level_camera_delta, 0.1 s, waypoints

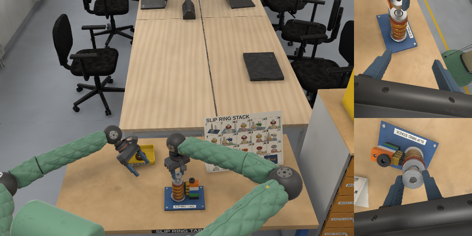R -32 1301 1113, 0 100 0, -84 0 -55, 36. L -201 1276 1137, 61 72 -34, -48 -1 -88, 80. Base. Camera 1490, -2 65 76, 100 3 0

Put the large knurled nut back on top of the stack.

R498507501500501500464 L500500500500500500500 B500500500
